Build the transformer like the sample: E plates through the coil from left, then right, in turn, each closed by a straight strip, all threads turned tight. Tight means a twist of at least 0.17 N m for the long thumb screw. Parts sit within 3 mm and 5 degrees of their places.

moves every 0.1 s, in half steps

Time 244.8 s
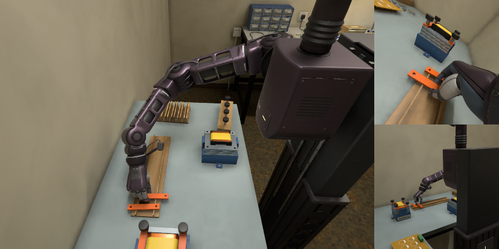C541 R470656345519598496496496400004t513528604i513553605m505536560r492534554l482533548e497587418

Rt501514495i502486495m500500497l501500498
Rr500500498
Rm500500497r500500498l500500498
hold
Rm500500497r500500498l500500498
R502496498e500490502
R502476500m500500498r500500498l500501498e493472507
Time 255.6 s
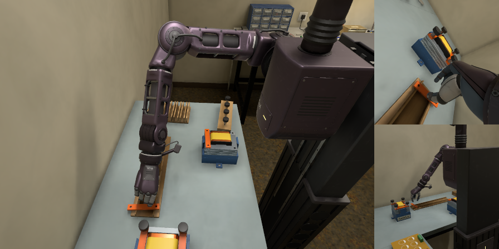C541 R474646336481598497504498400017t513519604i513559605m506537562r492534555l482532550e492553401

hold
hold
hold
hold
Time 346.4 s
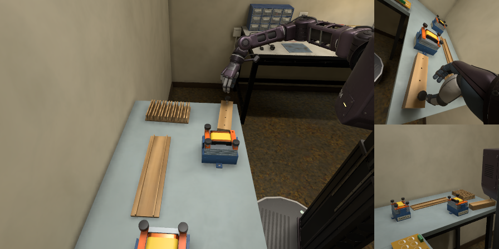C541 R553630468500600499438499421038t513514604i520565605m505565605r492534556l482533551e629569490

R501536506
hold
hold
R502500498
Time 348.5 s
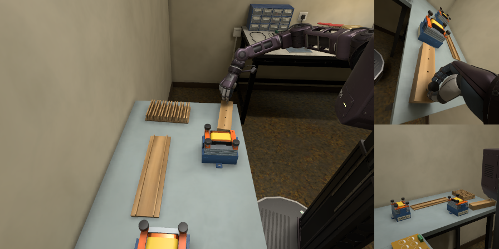C541 R553643469501600500438500422021t513521604i520556605m505555605r492534556l482533551e627575489

Rt500501500i500496500m500499500
Rt500499500m500501500
Rt500505499i500499500m500497499r500500499l500500499
Rt501512497i499497499m500494498r500500497l500500498
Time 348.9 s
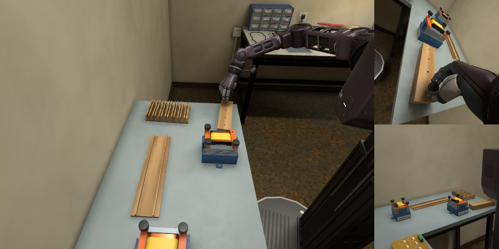C541 R553643469501600500438500422020t513522604i520554606m505554605r492534555l482533550e627575489

Rt500509498i499498499m500496498l501500498
Rt500509498i499496499m500495498r500500498l501500498
Rr500500498l501500498
Rr500500498
Rt501509498r500500498l500500498
Rt501510497r500500498l500500498
Ri500495498r500500498
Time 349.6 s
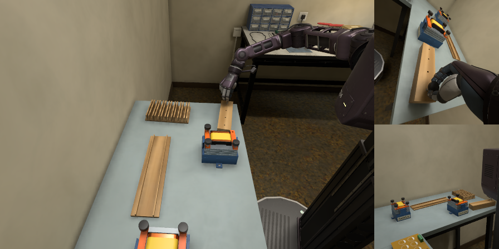C541 R553643469501600500438500422019t513523604i520554605m506554605r492534550l482533546e627575489

R500496496m499494498r500500498l500501498
R502476496r500501498
R502452498t500511498
R502432498l500501499e515464508
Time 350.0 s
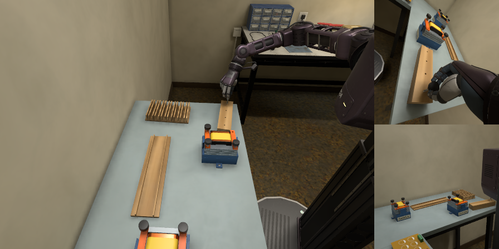C541 R553638469501600500438500422018t513523604i520554605m505554605r492534548l482534544e628574489

R500420498t501511497r500501499
R500404498t501512497l500501499
R500392498i499495499
R500400498m500494498r499501499
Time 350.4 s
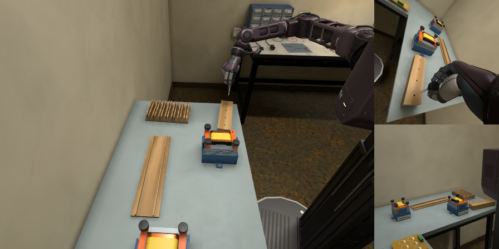C541 R553619469500600500438500422018t513523604i520554605m505554605r492535547l482535543e630566491

R500420498t501512496
R500456498i499494498m500493497
R500482498
hold
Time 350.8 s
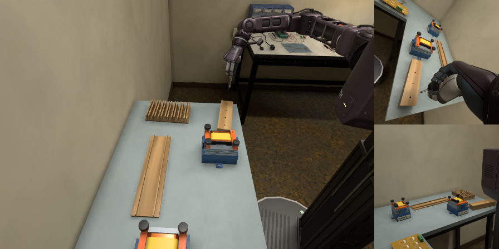C541 R553611469501600500438500422018t513523604i520554605m505554605r491536547l482535543e631563491

hold
hold
hold
R500500496
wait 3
R498500466500490500500
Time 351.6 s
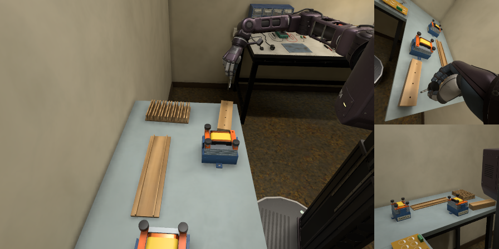C541 R553611469501600500438500422018t513523604i520554605m505554605r491536547l482535543e631563491

R495500432500480500500e477494496
R490500401500472500500
R488498387500466500500
R487500379500464498500
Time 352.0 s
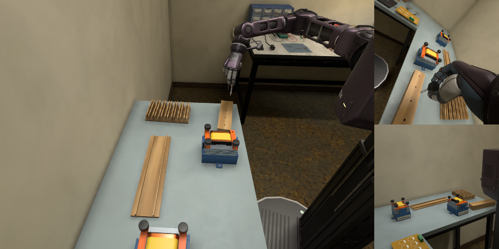C541 R551611449501600500455501411018t513523604i520554605m505554605r491536547l482535543e623562489

R489500376502462498500
R489500376502464500500e424496470
R489500376500464500500e420494462
R487500379500464500500
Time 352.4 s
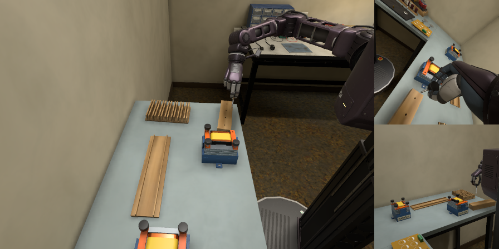C541 R548611425502600502479502402018t513523604i520554605m505554605r491536547l482535543e608562483

R488502381500464500500
R491506390500466500500
R492512406500472500500
R496528438500482500500
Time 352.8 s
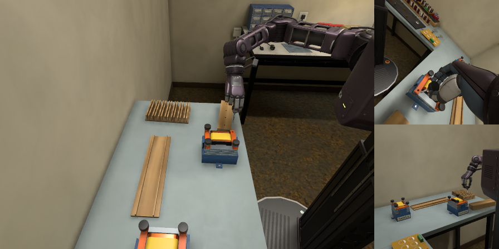C541 R546613405502600502500502400018t513523604i520554605m505554605r491536547l482535543e593564473

R499542468500492500500e482518482
R501534490
hold
hold
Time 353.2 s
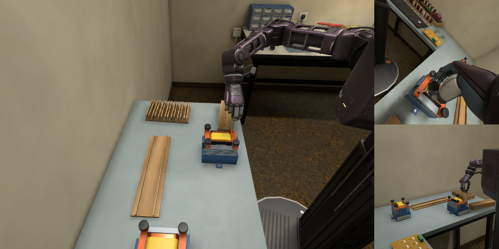C541 R546619403502600502502502400018t513523604i520554605m505554605r491536547l482535543e590567470

hold
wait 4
R506508497500498502500
R510518497503498506500
R510522497
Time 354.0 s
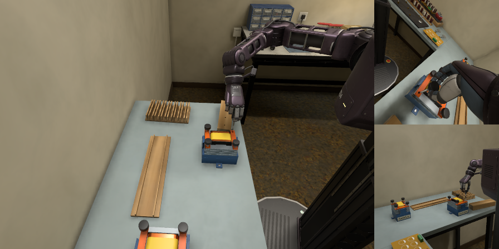C541 R546620403501600502503502400018t513523604i520554605m505554605r491536547l482535543e591567470

R506518497
R502512496
hold
hold
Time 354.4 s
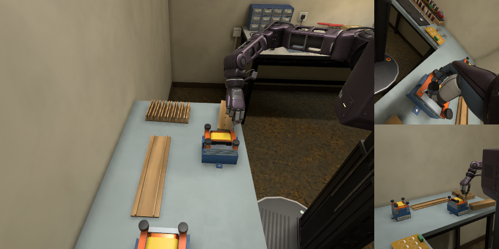C541 R547623403499600503503503400018t513523604i520554605m505554605r491536547l482535543e591569470

R502498498
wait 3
R502500500
R502504500
R502508498
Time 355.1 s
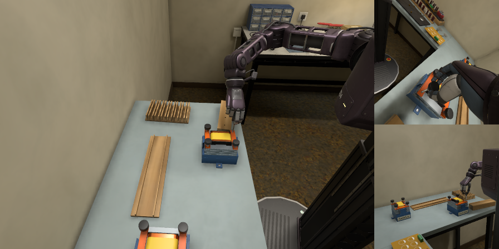C541 R547623404499600503503503400018t513523604i520554605m505554605r491536547l482535543e591569470

R500508496
hold
R502500498
hold
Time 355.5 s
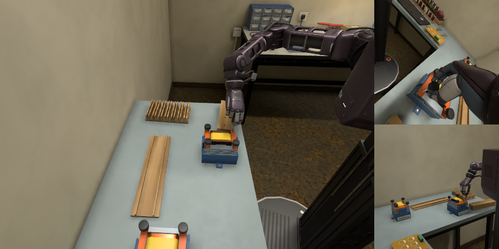C541 R547624403499600503503503400018t513523604i520554605m505554605r491536547l482535543e591569470

hold
hold
R500506498t500512497m500494498
R500514498
R502520498
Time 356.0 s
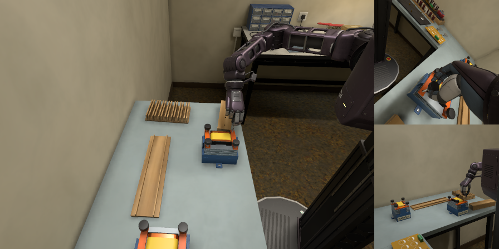C541 R547626404499600503503503400018t513523604i520554605m505554605r491536547l482535543e591570470

R502522496
R502524496
R500524496
R502522496
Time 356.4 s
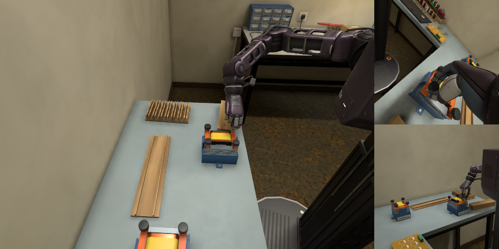C541 R547630403499600503503503400018t513523604i520554605m505554605r491536547l482535543e591573470

R502520498500506500500
R500514498500536500500
R500508498500572500500e523476526
R502500498500594502500e527480527
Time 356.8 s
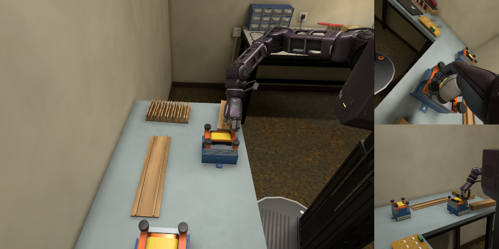C541 R547633404500600504480504402018t512523604i520553605m505554605r491536547l482535543e593573472

R502500498500596500500e533520523
R500500498498584500500t502508498i499497499m500496498e530546513
R498500498498552500500t502501500i500499500m500499500
Rt501498500i500502500m500501500
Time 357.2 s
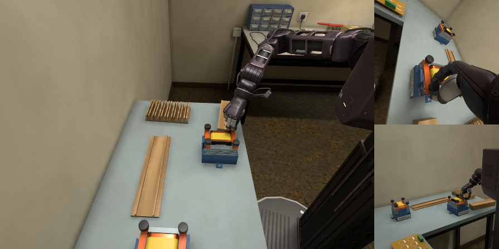C541 R547633404502600502433503426019t511522604i520554605m506555605r491536547l482535543e598577475

Rt501496500i500504500m500503500
Rt501493500i500509500m500509500r500499501l500499501
Rt501491500i500510500m500511500l500500502
R502500498t500495500m500507500r500499505l500499503
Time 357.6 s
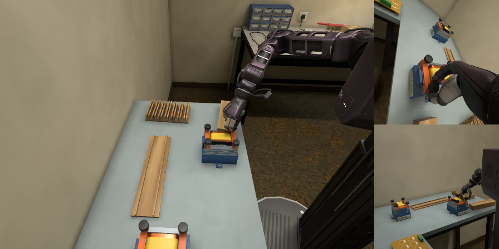C541 R547633403502600503432503427035t512515604i520562605m506563605r491535548l481535544e598577474

Rt500498500r500499504l501498503
Rl501498504
Ri500501501r500500502
Rl500500503
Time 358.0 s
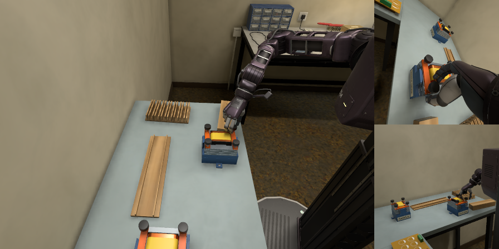C541 R547633403502600503432503427040t512513604i520566605m506565605r491534552l482533548e598577474

Rr500500502
hold
Rr500500502
R502500498500486500500
R504498500498452500500
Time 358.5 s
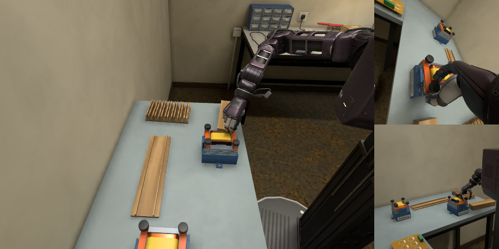C541 R547634403502600503437503423040t512513604i520566606m506565605r491534555l482533550e598577475

R502496500496422502500
R500496500496406502500
R498496496496400500500
R501498494496422500500
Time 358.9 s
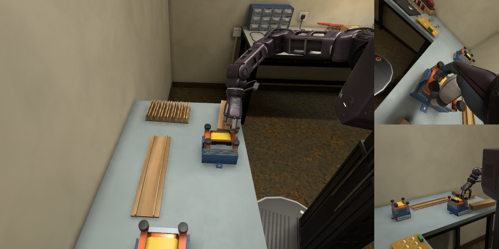C541 R547633404500600501493501400040t512513604i520566606m506565605r491534555l482533550e594576472

R501498494496460500500
R502500498500488500500
hold
R502498498
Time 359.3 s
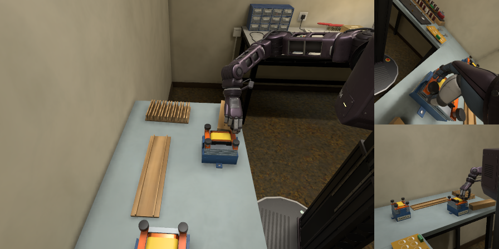C541 R547633404500600500504500400040t512513604i520566606m506565605r491534555l482533550e592577469

hold
hold
R501498510
R498496520500502502500
R486498522e502494504
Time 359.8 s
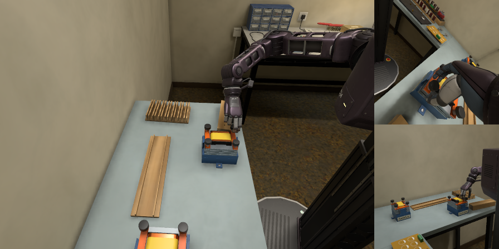C541 R547633405500600500504500400040t512513604i520566606m506565605r491534555l482533550e593577471

R473498513e489490493
R469500513502500500500e487496489
R476500521i498495499
R493500527i498493499
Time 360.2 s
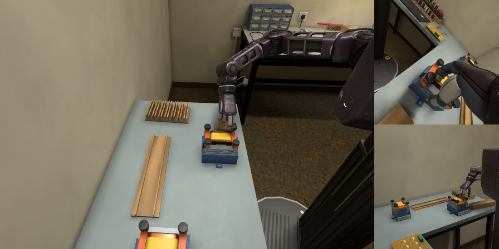C541 R542632409500600500503500400043t512513604i520571606m506566605r491534555l482533550e592576469

R511500529i499492499
R529500523i500492499
R542500516i501492499
R551500503i504494500
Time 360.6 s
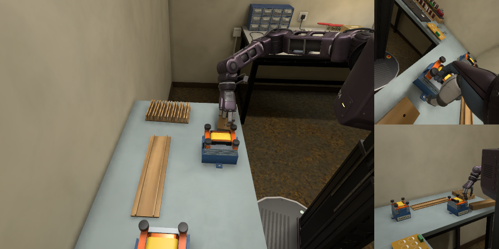C541 R545632414499600500502500400037t512513604i517561604m506565605r491534555l482533550e596576473

R547500491
R540504478i501503501m501504501
R527506467i500504501m502508502
R508506463m501511502
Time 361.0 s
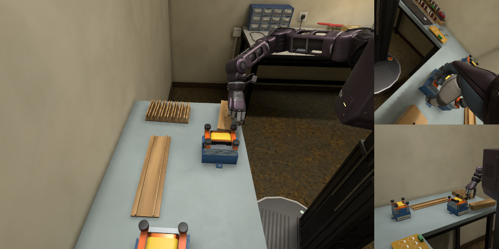C541 R552632412499600500502500400035t512513604i520564605m505557603r491534555l482533550e599576476

R492504465i500502500m501513503
R475504472m500514503e474498479
R462502482m499510502
R457502494
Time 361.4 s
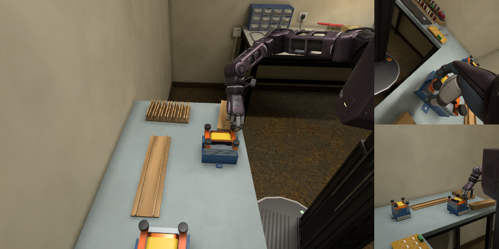C541 R549633407500600500503500400043t512513604i520565605m506571606r491534555l482533550e594576472

R462500504m499497499
R471498513m500494499
R480498520
R495500527i499494500m500497500
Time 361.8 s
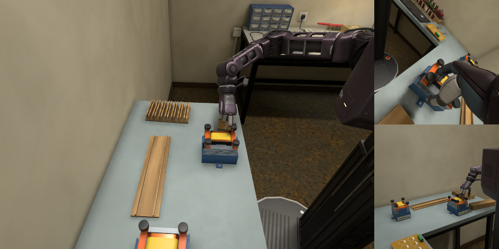C541 R542633409500600500503500400044t512513604i520571605m506567605r491534555l482533550e592577469

R509500529i500492500
R527500525i500490499
R542500518i501490499
R553502505i503493499
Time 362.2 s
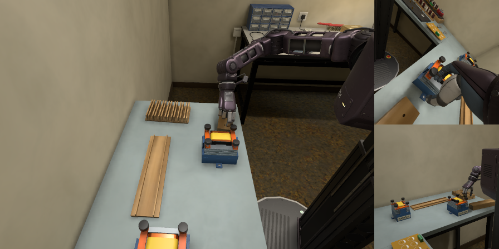C541 R545633414500600500502500400038t512513604i517561604m505566605r491534555l482533550e596576473

R549500491i503500501e520494518
R540504476i501503501
R529504467i500504501m501508502
R510504463i500504500m501511502
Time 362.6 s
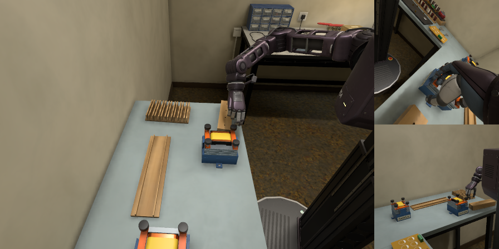C541 R552632412499600500502500400034t512513604i520563605m505557603r491534555l482533550e599575476

R492504465m501513503
R473504473m501514503
R460502480m500512502
R457502492
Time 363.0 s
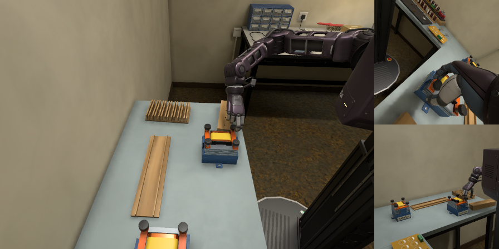C541 R550633407500600500503500400042t512513604i520565605m507570606r491534555l482533550e594576472

R462500504m499498500
R471500515m499494499
R480500522m499494499
R495500527i499494500
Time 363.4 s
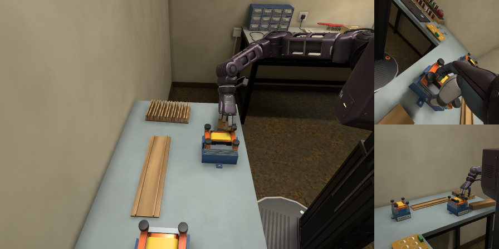C541 R542633409500600500503500400044t512513604i520571605m506567605r491534555l482533550e592577469

R509500529i499492500m500498500
R527500525i500491500e525490524
R542500518i501490499
R553500503i502493499
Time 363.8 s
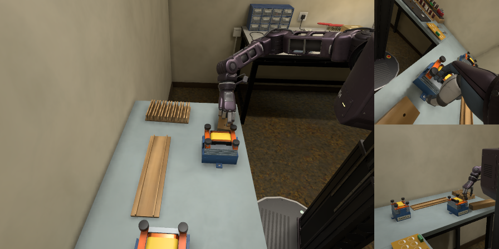C541 R545633414500600500502500400038t512513604i518561605m505566605r491534555l482533550e596576473

R549500489i502499500
R540502476i502503501m501504501
R529504467i501504501m502508502
R508504465i500504500m501511502
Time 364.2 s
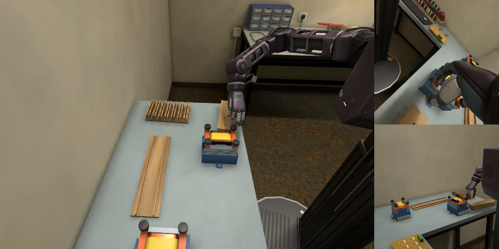C541 R552632412499600500502500400034t512513604i520563605m505557603r491534555l482533550e599576475

R492504467m501513503
R473502473m500513503
R462502480
R457502492
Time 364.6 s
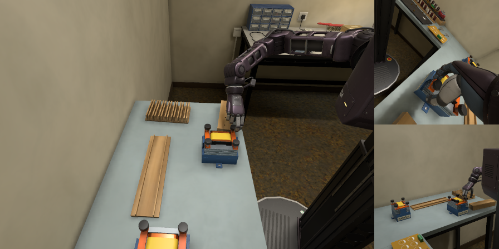C541 R550633407500600500503500400042t512513604i520565605m507571606r491534555l482533550e594577471

R462500504m499497499
R471498515m499495499
R482498522m500495499
R495500527i500495500
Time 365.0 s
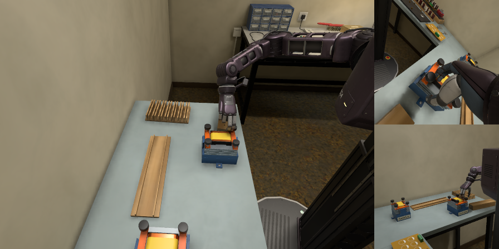C541 R542633409500600500503500400044t512513604i520571605m505567605r491534555l482533550e592577469

R509500529i500492500m500498500e516494516
R527500523i500491500e525494524
R542500518i501490500e529492527
R553502503i503493500
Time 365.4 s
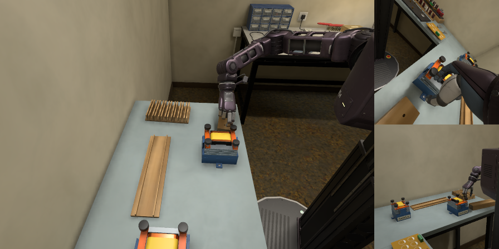C541 R545633414500600500502500400038t512513604i517561605m505566605r491534555l482533550e596576473

R550500493i503500500
R533502487i501503500
R517504488i500505500m501508501
Rm502509502
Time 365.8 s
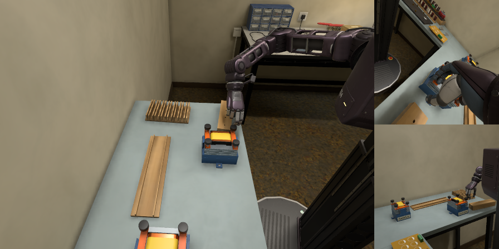C541 R551632414499600500502500400035t512513604i520563605m505559604r491534555l482533550e599576476

Rm501511502
Rm501512502
Rm501513503
R508504485m501514503
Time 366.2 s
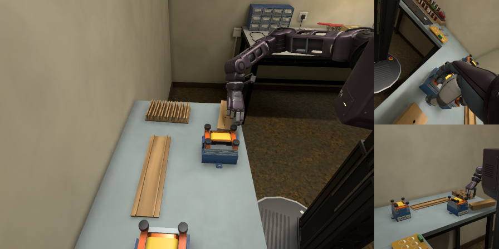C541 R551632414499600500503500400037t512513604i520565605m506560604r491534555l482533550e599576476

R513504472m501514503
R506504465m500515502
R494504464m500515502
R479502472m499504500
